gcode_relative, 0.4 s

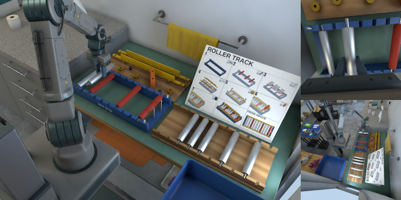R 445 204 116, 0 -1 -100, 0 -100 1, 27. Base. Camera -247 -539 912, 59 39 -70, 56 -83 1

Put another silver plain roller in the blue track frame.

G91 G1 X-1.1 Y36.2 Z-30.6 A0.0 B0.0 C0.0 S0.0
